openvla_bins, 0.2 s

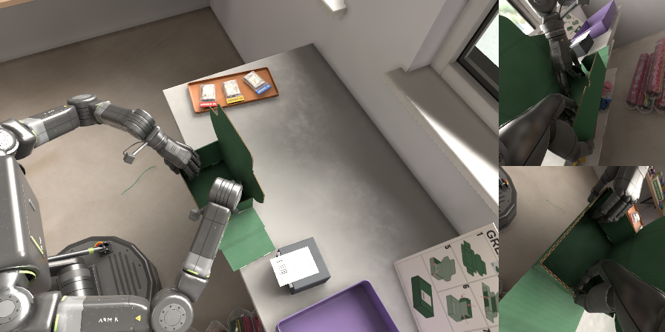R -38 135 1104, 38 61 70, -37 -59 72, 40, tips 20 44 124, 22 57 122, 0 141 112, -16 133 108, -28 100 105. L -213 25 1164, 9 53 84, -91 -30 28, 38, tips 16 -20 124, 21 -73 126, 4 -73 125, -13 -74 121, -27 -76 109. Base. Camera 1817, 1 -50 -87

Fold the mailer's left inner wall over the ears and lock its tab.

128 128 128 128 128 128 65 128 128 128 128 128 128 128 128 128 128 128 128 128 128 128 128 128 130 129 126 127 99 128 128 128 128 128 128 128 128 128 128 128 128 127 129 128 128 128 128
